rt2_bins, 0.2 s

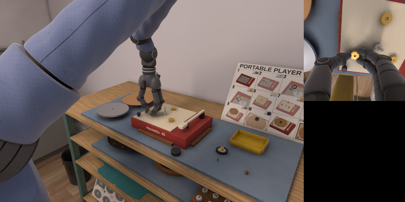R 699 -60 87, -1 0 -100, 8 -100 0, 14, tips 0 -20 176, 15 16 177, -15 16 177. Base. Camera 29 -657 506, 69 61 -39, 65 -76 -3

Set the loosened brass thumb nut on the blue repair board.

0 128 128 128 129 128 206 254 128 128 128 128 128 128 128 128 128 128 128 128
